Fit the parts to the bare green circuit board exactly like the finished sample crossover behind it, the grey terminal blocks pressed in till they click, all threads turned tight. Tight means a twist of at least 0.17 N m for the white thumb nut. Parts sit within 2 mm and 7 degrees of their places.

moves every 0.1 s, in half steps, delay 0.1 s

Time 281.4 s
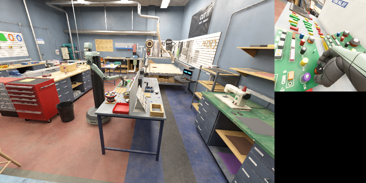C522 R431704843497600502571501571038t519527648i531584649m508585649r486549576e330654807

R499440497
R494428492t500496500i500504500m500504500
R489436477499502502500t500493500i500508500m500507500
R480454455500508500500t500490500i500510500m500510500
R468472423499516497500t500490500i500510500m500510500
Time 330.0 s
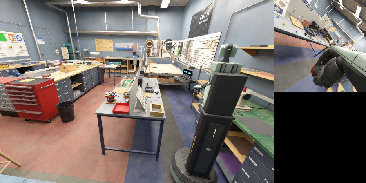C522 R732659647506595530451477584047t519523649i531589650m508590650r486552568e721671552

B484500474
R501498498 B482501469
B479501464
Rt503520496 B476501462
R501498498 B474501458
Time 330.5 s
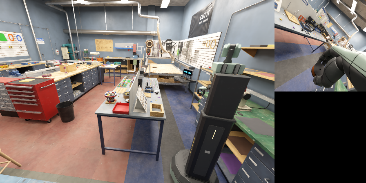C522 R746659633509595529461476589047t519523649i531589650m508590650r486552568e723671541

B472501453
B469501449
B467502446
B466502442
B464502441
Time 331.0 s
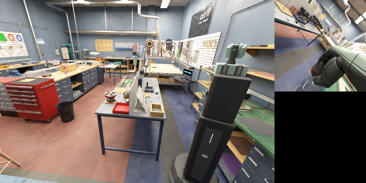C522 R765659607515595527479476595047t520523649i531589650m508590650r486552568e725671521

B462502439
R499498497 B461502436
B460503433
B459503432
R500498500 B459503433
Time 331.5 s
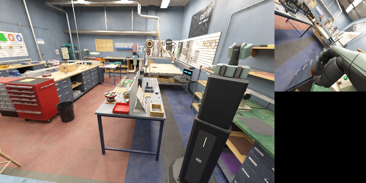C522 R781659568521595523503476597047t520523649i531589650m508590650r486552568e722671496

B458503433
B458503431
B458503432
Rt500520496 B458503432
B459503433
